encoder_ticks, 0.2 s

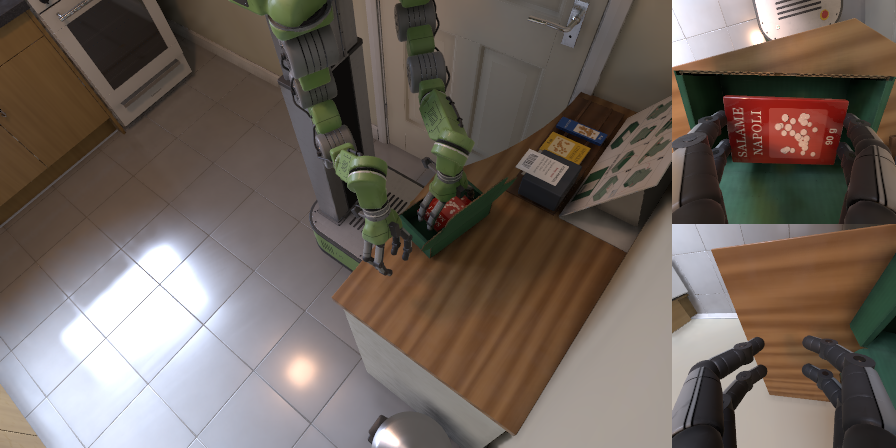R joints 28 -19 50 101 56 -142 -61, 441 -392 933, 33 -17 -93, 7 98 -16, 42, tips 18 -29 146, 18 29 147, -18 29 147, -18 -29 147. L joints -44 12 52 42 129 136 70, 443 -157 872, 0 0 -100, 24 97 0, 125, tips 19 72 147, 18 -69 147, -18 -70 147, -18 71 146. Torso joints 690. Base. Camera 773 -762 1962, -42 31 -85, 75 64 -14
2370,1829,2618,3195,2680,434,1359,42,18,-29,146,18,29,147,-18,29,147,-18,-29,147,1545,2187,2645,2525,3521,3591,2840,125,19,72,147,18,-69,147,-18,-70,147,-18,71,146,690,0,0,2048

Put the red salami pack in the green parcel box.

2370,1829,2619,3195,2680,434,1360,42,18,-29,146,18,29,147,-18,29,146,-18,-29,147,1546,2188,2571,2555,3575,3513,2892,111,19,60,151,18,-49,151,-18,-49,151,-18,49,151,690,0,0,2048
